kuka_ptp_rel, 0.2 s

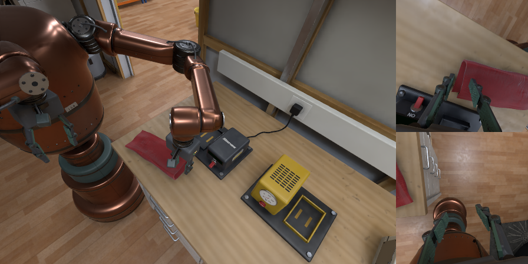R joints 102 41 -69 116 -76 101 -97, 357 -38 1052, 4 -17 -98, 23 -96 17, 75. L joints 68 57 -55 81 -96 97 -42, 595 245 909, -7 -1 -100, -98 -19 8, 42. Torso joints 366. Camera 878 34 1557, -43 44 -78, 69 73 3

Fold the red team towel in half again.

R: PTP_REL {A1 -0.02, A2 -0.02, A3 -0.03, A4 -0.13, A5 -0.03, A6 0.01, A7 -0.12}
L: PTP_REL {A1 -0.10, A2 -0.09, A3 -0.08, A4 -0.25, A5 -0.08, A6 -0.16, A7 -0.21}
